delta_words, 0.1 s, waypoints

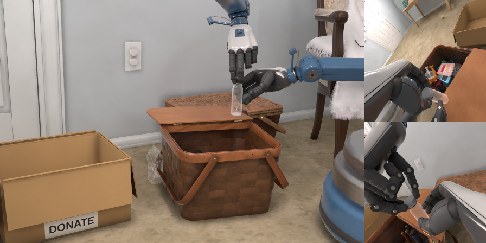R 249 455 1812, -73 53 -43, -52 -2 85, 25, tips 21 45 176, 28 94 178, 6 89 176, -17 87 173, -39 90 155. L 224 383 1799, 13 99 5, 7 -6 100, 27, tips 16 -41 176, 34 -88 177, 10 -90 178, -15 -61 79, -31 -60 72. Camera 807, 1 30 95, 100 -3 0

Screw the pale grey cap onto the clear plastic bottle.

R left 1 near 2 ccw 1 open 6t501496501i499502500m500502500r500501500l500501500 L right 2 down 1 away 2 tipaway 0 close 15t500467489i497515495m499519492r500500500l501500500
